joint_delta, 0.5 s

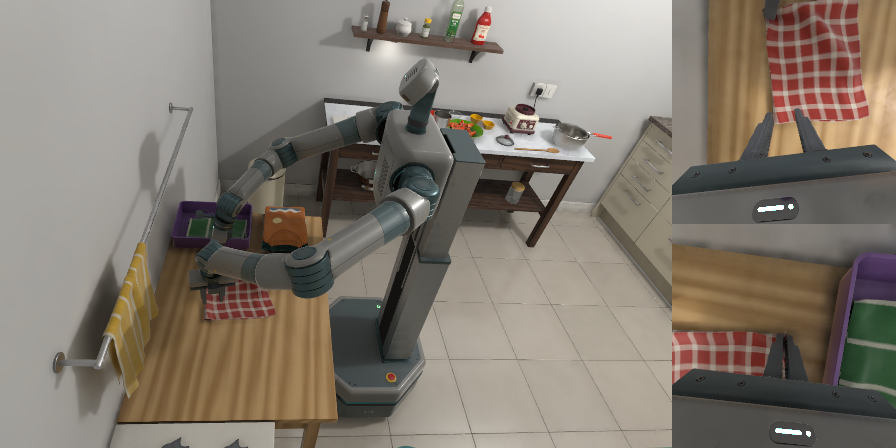R joints 63 7 -82 72 50 -71 -116, 713 59 22, 31 13 -94, 5 -99 -12, 5. L joints 91 46 -117 87 102 -52 -42, 662 290 91, 7 -25 -97, -98 -22 -1, 40. Torso joints 788. Base. Camera 486 1224 1238, -14 -75 -65, -99 7 13

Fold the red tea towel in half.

R500500500500500500500502 L481493516451519483395500 B500500500
